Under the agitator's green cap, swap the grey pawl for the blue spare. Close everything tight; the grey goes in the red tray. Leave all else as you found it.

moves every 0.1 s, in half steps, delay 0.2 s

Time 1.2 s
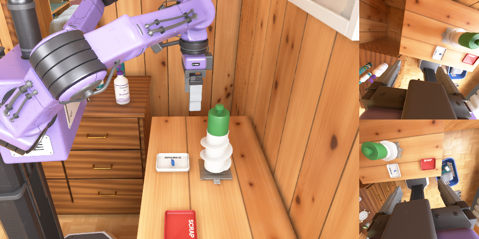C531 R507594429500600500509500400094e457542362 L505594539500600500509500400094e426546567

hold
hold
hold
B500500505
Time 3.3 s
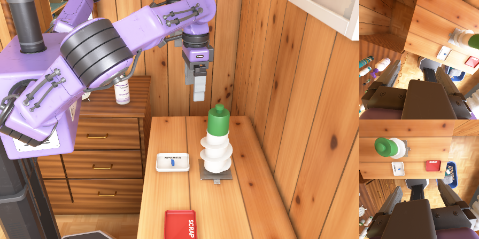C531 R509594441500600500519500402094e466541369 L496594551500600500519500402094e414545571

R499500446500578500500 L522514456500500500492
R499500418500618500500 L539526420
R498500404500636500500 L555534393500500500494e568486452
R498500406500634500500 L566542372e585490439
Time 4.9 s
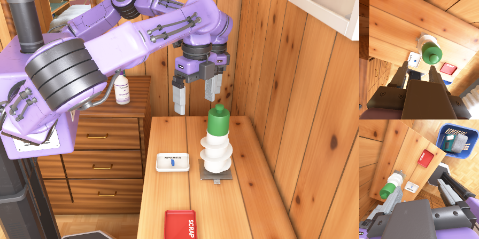C531 R509594421500600500425500434094e458543354 L530618485499600500519500402056e458555522

L507566489
L502544498
hold
hold
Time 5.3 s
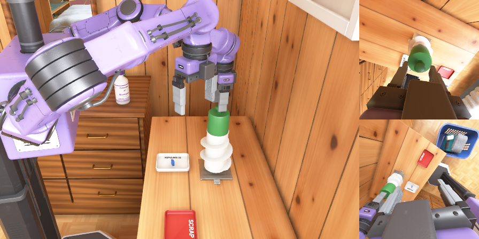C531 R509594421500600500425500434094e458544354 L533629479500600500519500402056e461561519

L500502500
hold
hold
hold
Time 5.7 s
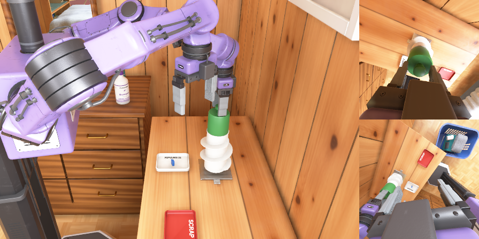C531 R509594421500600500425500434094e458544354 L533631479500600500519500402056e461561519

L502500500
hold
L502498498500500500460
L500498498500500500460
L500498500500500500460
L498500502500500500490
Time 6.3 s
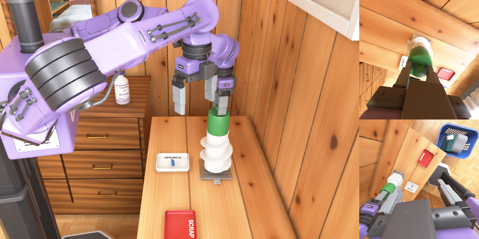C531 R509594421500600500425500434094e458544354 L534631479500600500519500402029e461561519

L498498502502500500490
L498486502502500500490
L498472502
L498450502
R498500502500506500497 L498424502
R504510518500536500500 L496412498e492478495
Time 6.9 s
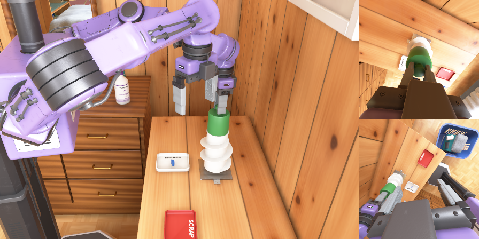C531 R509594421500600500425500434094e458544354 L534630479500600500519500402029e460560519

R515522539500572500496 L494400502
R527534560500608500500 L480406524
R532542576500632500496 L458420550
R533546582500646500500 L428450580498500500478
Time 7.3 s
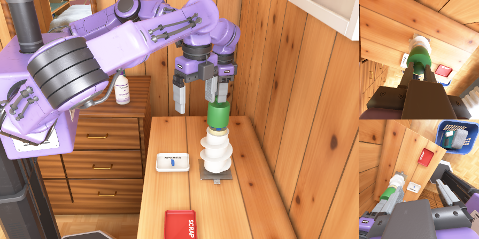C531 R510595424500600500412500452087e461543358 L533616479500600500519500402030e458555519

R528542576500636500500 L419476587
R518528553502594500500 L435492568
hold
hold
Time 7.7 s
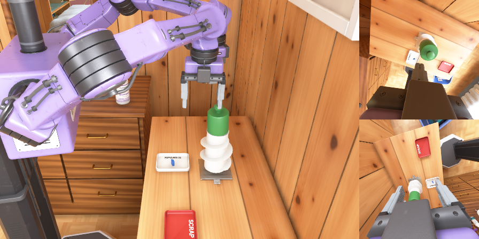C531 R515602436499600499403500522083e468544368 L524607490501600500519500402000e449545533

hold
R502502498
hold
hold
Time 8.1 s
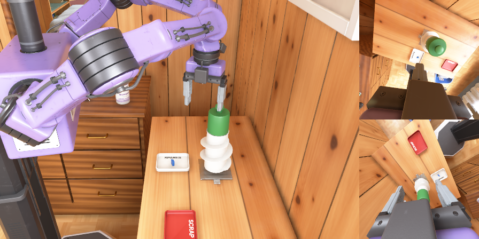C531 R516603437500600500407499536083e469544368 L521608493501600500519500402000e448544535

R504500476 L511510487500500500515
R510500447 L528522470500500500540
R514500427 L548540446500500500540
R514500425 L560554431500500500526
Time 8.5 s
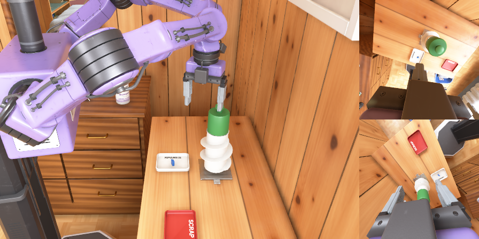C531 R516603437500600500407500535083e468544366 L521608493500600499519499402015e449545533

R509500445498500500500 L561564433
L551572443500500500500
L533574465
L518576480e522546480
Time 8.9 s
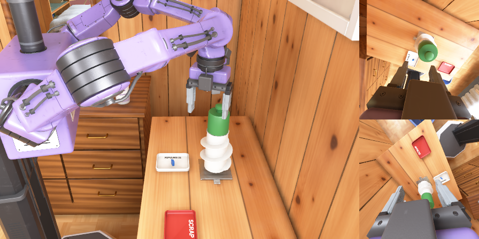C531 R518603426500600501407500535083e465545361 L530616483500600500519500402056e457554522

L507568491
L504556496
L502536498
L500520500
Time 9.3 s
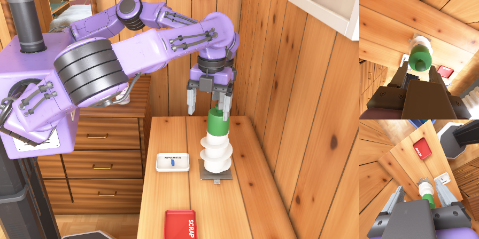C531 R518603426500600500407500536083e465545360 L533627479500600500519500402056e460560519

hold
hold
hold
hold
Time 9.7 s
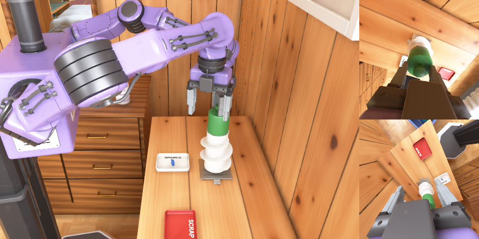C531 R518603425500600500407500536083e465545361 L533631479500600500519500402056e461561519

L500498500500500500460
L500498500500500500460
L500500500500500500461
L500500500
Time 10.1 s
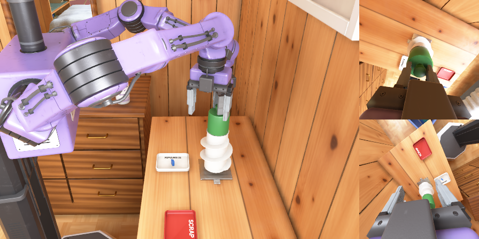C531 R518603425500600500407500536083e465545361 L533631479500600500519500402029e461561519

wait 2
L500494500
L500486500
L500478500
L498472500
L498476500
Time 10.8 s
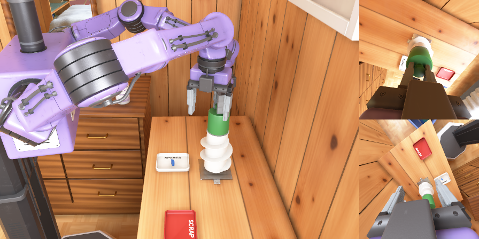C531 R518603425500600500407500536083e465545361 L533630479500600500519500402029e460560519

hold
L500492500
L500496500
hold
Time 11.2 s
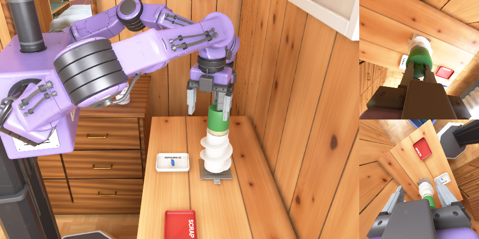C531 R518603425500600500407500536083e465545361 L533627479500600500519500402029e460559519

hold
L500474500
R500500504500504500497 L498446502
R506508520500528500500 L498416502
R511518541500560500497 L491402507
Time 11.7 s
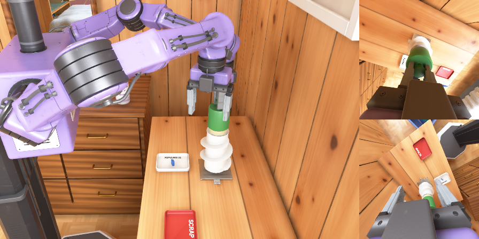C531 R518603425500600500407500536082e465545361 L533625479500600500519500402029e460558519

R518530567500594500500 L472408530e473452534
R523538586500618500496 L447428559e456438572
R526542598500634498500 L423460589e439434611
R527544604500640498496 L405490606e427440629
